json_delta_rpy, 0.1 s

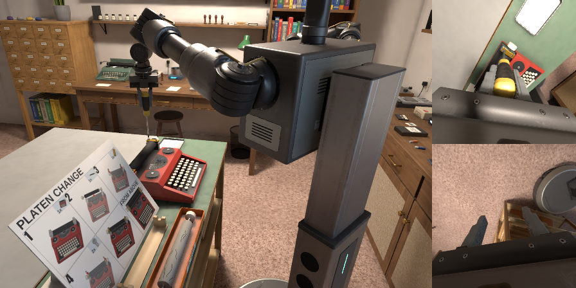R 468 -495 1021, 0 0 -100, -94 34 0, 68. L 672 182 1084, 0 1 -100, -47 -88 -1, 29. Base. Camera -406 723 1472, 68 -59 -44, -65 -76 2

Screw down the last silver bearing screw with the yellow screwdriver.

{"left": {"rotation": {"roll": 0.1, "pitch": 0.0, "yaw": 2.0}, "grip": 0.00}}
